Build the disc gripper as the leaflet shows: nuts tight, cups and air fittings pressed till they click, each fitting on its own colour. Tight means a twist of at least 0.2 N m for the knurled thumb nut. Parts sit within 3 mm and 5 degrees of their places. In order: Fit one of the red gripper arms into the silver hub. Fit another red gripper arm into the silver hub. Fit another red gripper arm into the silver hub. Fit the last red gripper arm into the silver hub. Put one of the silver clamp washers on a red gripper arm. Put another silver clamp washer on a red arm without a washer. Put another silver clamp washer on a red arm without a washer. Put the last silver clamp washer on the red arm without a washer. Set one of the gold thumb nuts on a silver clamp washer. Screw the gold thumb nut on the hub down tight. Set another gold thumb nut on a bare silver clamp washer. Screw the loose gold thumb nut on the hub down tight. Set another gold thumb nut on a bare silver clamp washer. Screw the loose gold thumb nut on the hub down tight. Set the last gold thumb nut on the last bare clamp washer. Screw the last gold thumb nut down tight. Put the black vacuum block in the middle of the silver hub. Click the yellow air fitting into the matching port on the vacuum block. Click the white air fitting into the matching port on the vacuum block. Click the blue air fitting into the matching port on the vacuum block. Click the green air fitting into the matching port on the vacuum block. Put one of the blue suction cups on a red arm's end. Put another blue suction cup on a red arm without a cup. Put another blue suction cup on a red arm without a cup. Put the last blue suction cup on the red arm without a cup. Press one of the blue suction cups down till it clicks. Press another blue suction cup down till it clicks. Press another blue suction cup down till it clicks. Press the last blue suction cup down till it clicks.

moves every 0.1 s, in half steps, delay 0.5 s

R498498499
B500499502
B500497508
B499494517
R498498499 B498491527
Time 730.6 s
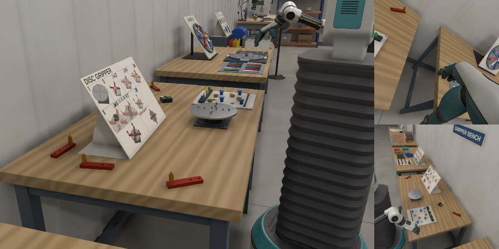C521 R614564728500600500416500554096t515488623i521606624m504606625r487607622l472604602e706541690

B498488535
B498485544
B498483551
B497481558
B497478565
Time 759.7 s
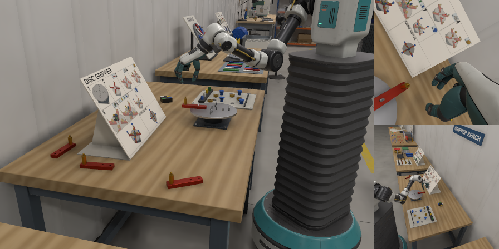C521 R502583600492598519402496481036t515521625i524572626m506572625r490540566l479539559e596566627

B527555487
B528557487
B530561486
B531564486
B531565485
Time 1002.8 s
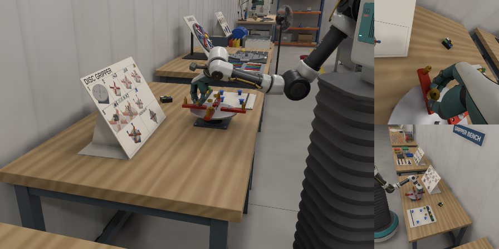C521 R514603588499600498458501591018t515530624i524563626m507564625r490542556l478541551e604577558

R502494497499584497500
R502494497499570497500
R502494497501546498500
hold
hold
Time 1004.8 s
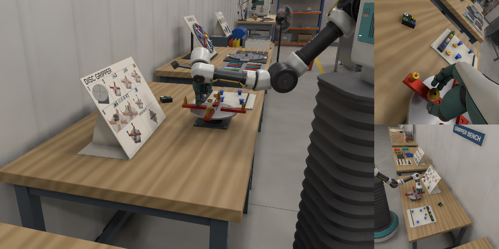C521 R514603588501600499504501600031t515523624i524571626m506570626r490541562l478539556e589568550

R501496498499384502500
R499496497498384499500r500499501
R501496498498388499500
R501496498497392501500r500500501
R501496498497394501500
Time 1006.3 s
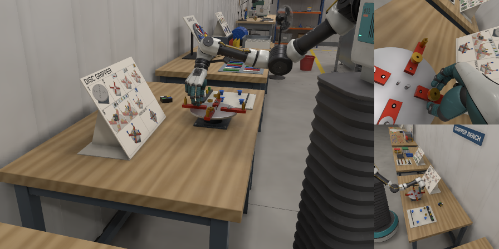C521 R514603588500600501466501406031t515523624i524570625m507570626r490540566l479539559e597558586

hold
R504496498
hold
R502496497500500500500
hold
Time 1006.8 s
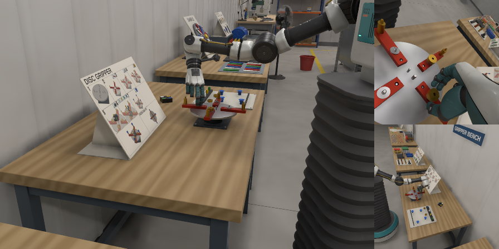C521 R514603588499600500509500400031t515523624i524570625m507570626r490540566l479539559e579545577

hold
hold
hold
hold
R507496497
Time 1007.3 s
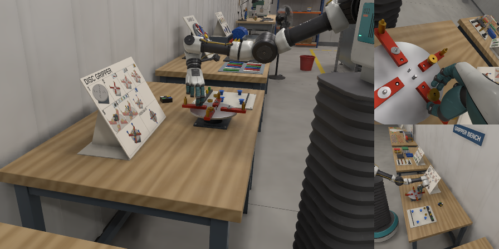C521 R514603588500600500509500400031t515523624i524570625m507570626r490540566l479539559e578545577

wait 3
R504496498t500504500i500495500m500494499
hold
R502496497498500499500t500504500i500495500m500494500
R502496497498502499500t500504500i500495500m500496500
R502494497500504500500t500499500i500495500m500501500
R504494498502510501500i500495500
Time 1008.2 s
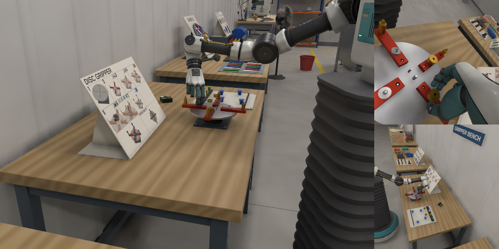C521 R514603588500600500509500400031t515524624i524570625m507570626r490540566l479539559e579545577

R503496499502526501500t500506499i499498499m500496499
R503498499500548500500t502518495i498492497m499490497r500500497l500500498
R504498501500570500500t503527491i497487495m499486495
R504496501499584502500t503530488i497484494m499485493r500500497l501500497
R504496498499592502500t503529489m499484493r500500497
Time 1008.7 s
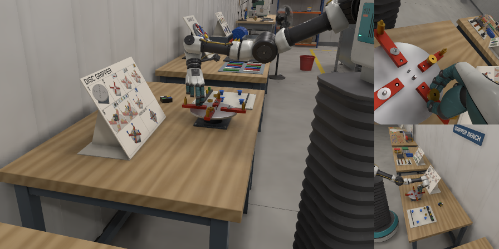C521 R514603588500600500507500400022t515526624i524562626m507564625r490540566l479539559e578544577

R504496498499600502500r500500497l501501498
R502496497500604500500r500500497l500500498
R502496497502606501500r500500497l500500498
R502496497502604501500
R501496498501608503500r500501497l500501498
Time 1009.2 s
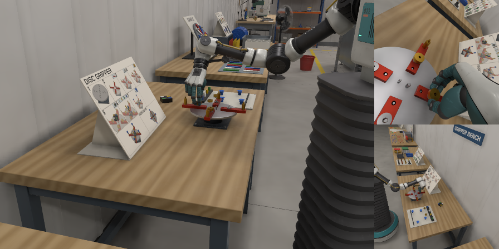C521 R514603588500600500458500409017t515530624i524561625m506563625r490540563l479539557e594557585

R503496499500612500500
R503494499502616501500
R503496499503622499500r499501499l500501499
R503496499503622499500
R503494499501624498500
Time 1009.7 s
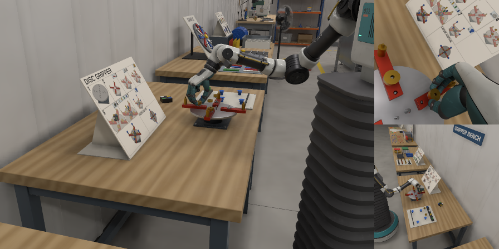C521 R514603588500600500403500474017t513530624i524561625m505563625r490540559l479540554e614568588

R503494499501624498500t508527489m500484492r500502499l500501499
R503494499502622497500
R506494499504616498500
R506494499503604499500t511527489
R508494498501574498500
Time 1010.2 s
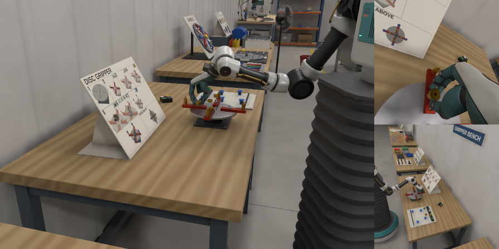C521 R514603588499600499426500567015t511531623i525561625m505563625r490542557l478541552e611578566

R508494498501540498500t514527489m501483492
hold
Rt516527490
hold
R507494497498506499500t517528489
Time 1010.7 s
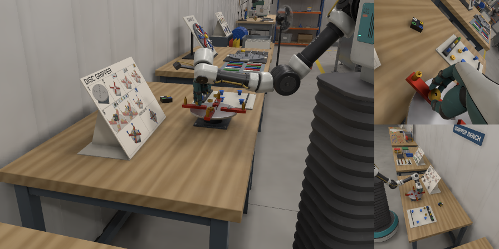C521 R513603588499600500510500599014t508532623i525559625m504563625r490543556l478542551e592570550

R502494497497524501500i496483493
R499496497498544499500
R497496498500552500500m499487493
R497494498500544500500
R498494499500528500500
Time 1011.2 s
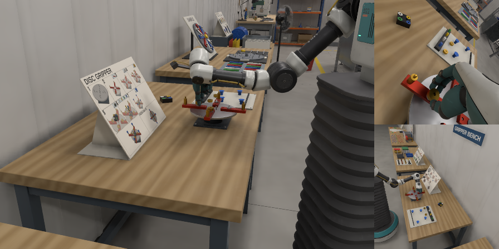C521 R515603588500600501520499598015t511531624i525561625m507561625r490543556l478542551e588567549

R498494499t517528488i495482492m499489494
hold
Rt519528488
Rt517527489m499489495
Rt510513497i497491497m500495498
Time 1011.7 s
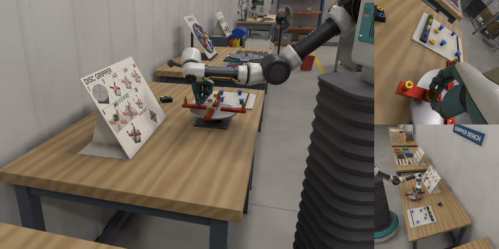C521 R515603588501600500550499586013t509532623i526561625m506559624r490543556l478542551e581560549

Rt500499500i500499500m501500500
Rt500497500i500502500m501503500
Rt501496500i500504500m500504500
R498482499499500502500t504490500i500510499m500511500r500498502l500499502
R500464500t506489501i498511500m500513501r500499504
R501446520499494502500t505493501i498507500m500511501r500497504l501498505
R501438549500488500500t503499501i498501501m500503501r500499506l501497504
R498450585500480500500t502501500i499499500r500500504l501498505
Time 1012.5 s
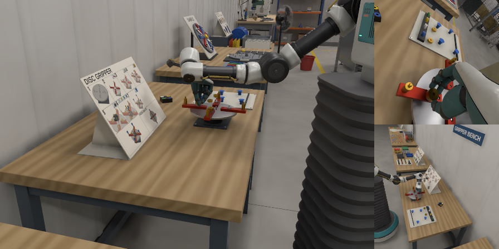C521 R515603588501600500553499585016t507530623i526563625m506560624r490543556l478542551e580558549

R495472615500474500500r500500504l500499504
R495490636500470500500l500500502
R495494641502468501500r500500502l500500501
R498496640502464501500
R505496636502462501500r500500501
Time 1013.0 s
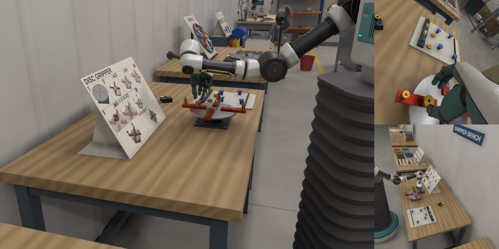C521 R514595592500600500550500587039t513519624i524574625m506575625r490540561l478540555e579557552

R522494637502462501500
R539496632502462501500
R563498622501464503500
R585498610501464503500
R601506597502464501500
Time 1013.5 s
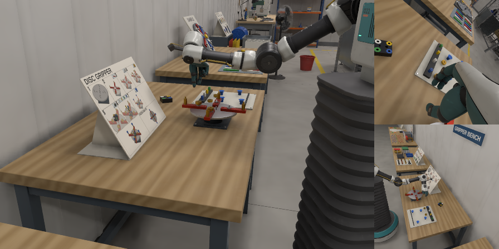C521 R512592624501600500527500596037t515521624i524573625m506573625r490541565l478539559e580552570

R606522583500466500500
R588550559500470500500
R561574538499476502500
R534586518499482502500
R514576507500490500500
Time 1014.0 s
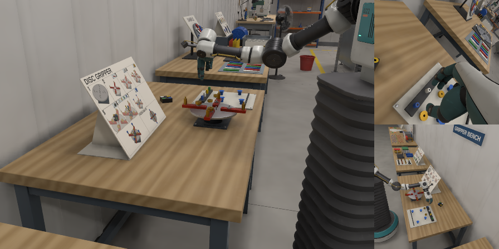C521 R522592656500600500495500600037t515521624i524573625m506573625r490540566l478539559e595552591

R503552499500494500500
hold
R501502498
hold
hold
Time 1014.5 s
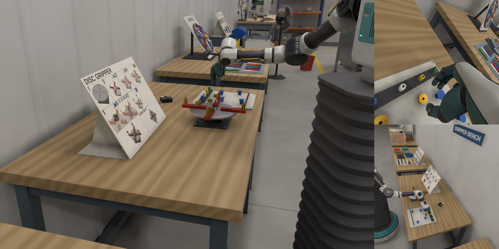C521 R540606671500600500472500596037t515521624i524573625m506573625r490540566l478539559e618553606

hold
hold
R499496497
hold
hold
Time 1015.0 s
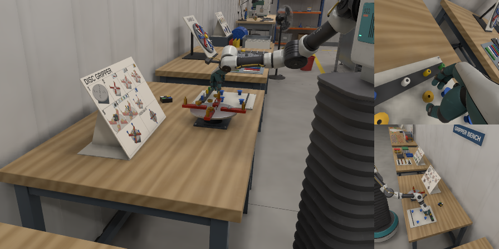C521 R540613671500600499469501595037t515521624i524573625m506573625r490540566l478539559e617555603

hold
R502508497502500501500
R503520499
R503526499
R501520498
R501514496
R502508497
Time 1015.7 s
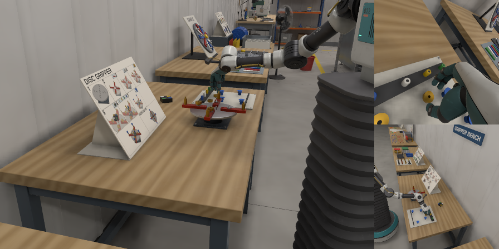C521 R540613671500600499469501595037t515521624i524573625m506573625r490540566l478539559e617555603

hold
hold
R501496498
hold
hold
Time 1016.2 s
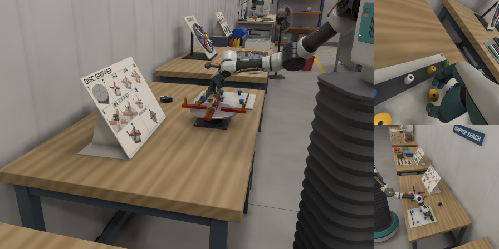C521 R540619671500600500469500595037t515521624i524573625m506573625r490540566l478539559e614557601

hold
Rt500504500i500496500m500495500
R503496495
Ri500496500m500495500
Rt500503500i500496500m500495500
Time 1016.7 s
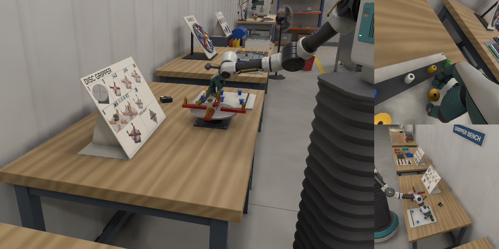C521 R540620671500600500469500595037t515521624i524573625m506573625r490540566l478539559e614557600

Ri500496500m500495500
Rt500503500i500496500m500495500
Rt500503500i500496500m500495500
R501494498t500503500i500496500m500495500
R501490498t500499500i500495500m500500499
R502486497t500501500i500499500m500499499
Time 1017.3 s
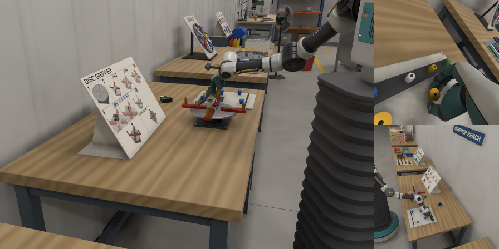C521 R540620671500600500469500595028t515525624i524568625m506567625r490540566l478539559e614558600

R502480497t501507499m500497499r500500499
R504474498t501512498i499498499m500494499r500500497l501501498
R504470498t501509498m500496499l501501497
R502472497t500508498i499495499m500494498r500500497
R502480497t500508498r500500497l501500498
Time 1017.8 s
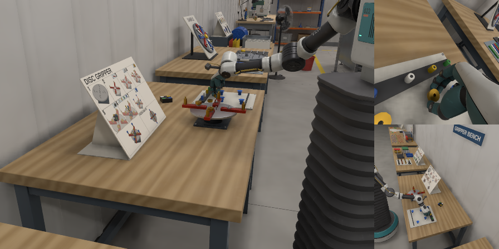C521 R540619671500600500469500595021t515526624i524562626m506562626r490540566l478539559e614557600

R502490497t500509498r500500497l500500498
Rr500500497l500500498
Rr500500497l500500498
Rl500501498
R499480494498498499500t501510497i500495498m500494497r500501498l500501498
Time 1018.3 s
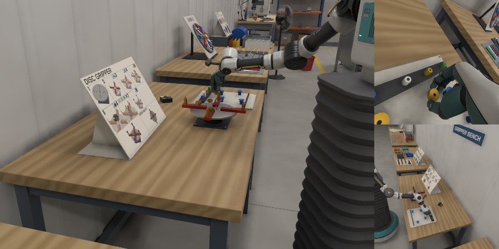C521 R540614671500600500469500595019t515528624i523563626m506561626r490540563l479540557e617556603

R496452488497492498500l500501498
R488430471493478493500t501511497r500501498
R480426443486460488500t501512497i499495499m499494498r499501499l500501499
R476438424482446483500
R478446413481438482500r500502499
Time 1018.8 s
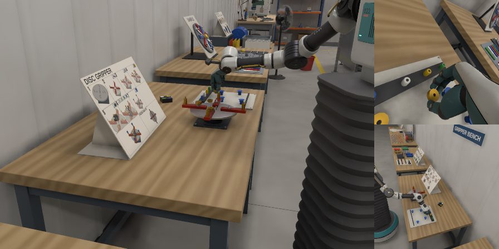C521 R540614671500600500469500595019t515527624i523562626m506561626r490540558l479540553e617556603

R487456412482436481500
R493462413483436482500
R496468416484434484500
R501472416486434486500
R507476418487434487500
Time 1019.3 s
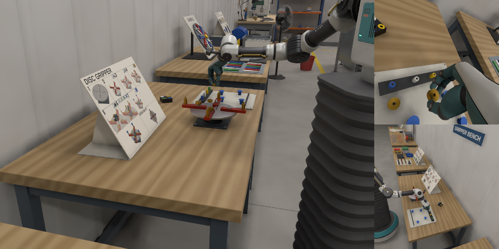C521 R537601662508599493449510585018t515527624i524562626m506560625r490542556l478542551e621550609

R510480420488432489500
R511484423487432491500
R512486424488432492500
R514488428489434495500
R516490429488434497500
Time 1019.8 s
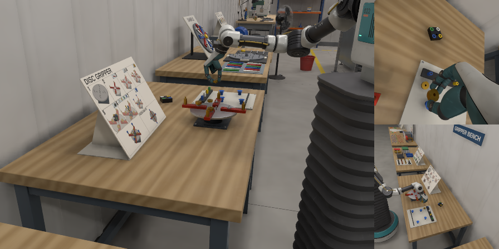C521 R536592641527596491415529544018t515527624i524562626m506560625r490543556l478542551e622545613

R517492432487434498500
R516494433487434501500
R517496435488432504500
R516498436487434506500
R515500438484434509500
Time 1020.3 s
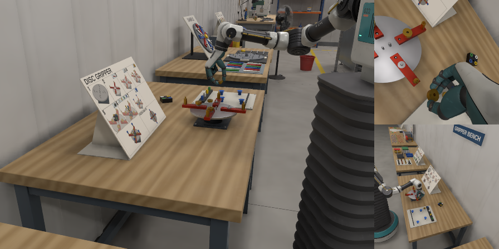C521 R539589623537593501408537489018t515528624i524562626m506560625r490543556l478542551e622543614

R514500440483436511500
R513502441484436513500
R511502440483436515500
R509504439481438518500t500511498i499493498
R508504438479440520500
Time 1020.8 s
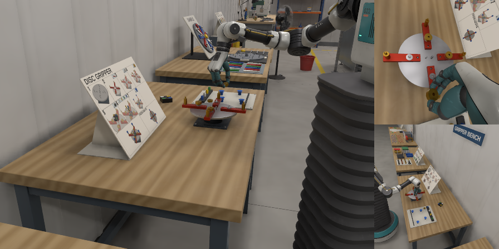C521 R543589607532594512429533437018t515528624i524562626m506559625r490543556l478542551e622544613

R508508438478440522500
R505510438478442526500
R503522449480452523500
R502540468487472516500
R501542484494488506500t501510497i498495498m500496498
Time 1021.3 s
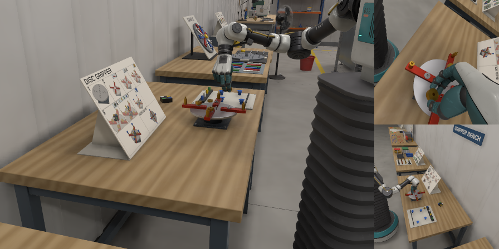C521 R546590593513598511471515406017t515528624i524562626m506559625r490543556l478542551e622548611

R502524494t501508498m500497499
Rt501509498
Rt501508499
R501496498500500500500t501508498
hold
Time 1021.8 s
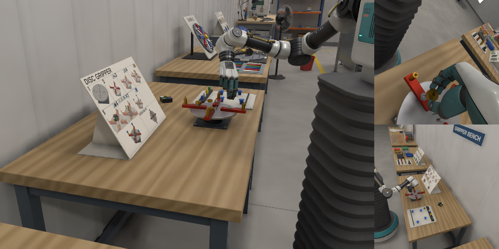C521 R546595580493600497511497401017t514528624i524562626m506559625r490543556l478542551e621554606

R499498497
R498500496502500497500
R496502495506500494500
R496502495
R499502494
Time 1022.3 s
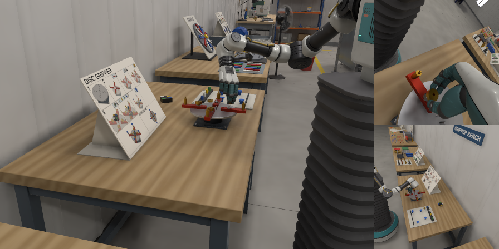C521 R546599579493600496513496401018t515527625i523562625m506559625r490543556l478542551e621556605

R501504498
R501504498
R501506498
R501506498
R501504498
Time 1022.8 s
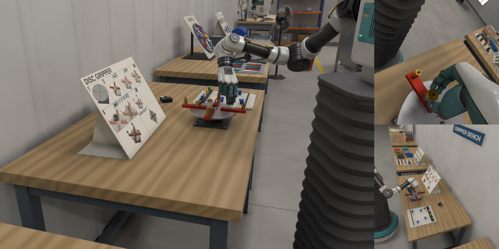C521 R545600579495600498513498401018t515527624i523562625m506559625r490543556l478542551e619558602

R501502498
R501500498
hold
Rt500509498m500496498
Rt500510498
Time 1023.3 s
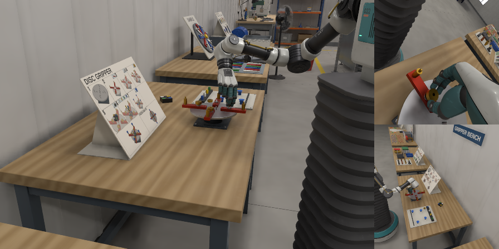C521 R545602579495600498513498401018t515528624i523562625m506559625r490543556l478542551e619560601

Rt500512497i499494498m500495498
R499500497502512497500t501514497i499493498m500494498
R498500499503536492500i499492498
R498500499501566491500t501514496
R499502502502592494500
R501502503501602498500m500494497
R502500501500596500500
R502500501499590502500
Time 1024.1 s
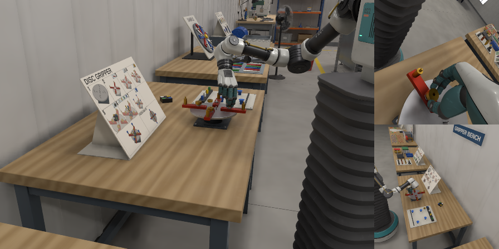C521 R545602579496600498511499401017t514528624i523562625m506559625r490543556l478542551e620560601

R500500500499584502500
R501500498499582502500
R501500498500582500500
R501500498502588501500
R503500499502596501500
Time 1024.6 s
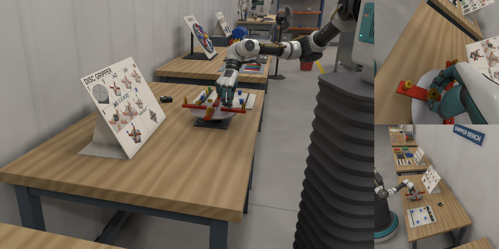C521 R545602580501600501445501417017t514529624i524562626m506560625r490543556l478542551e635549612

R503500499502604501500t503513496
R504500498500604500500
R504500498501604498500
R504500498501608498500
R502500497501614498500
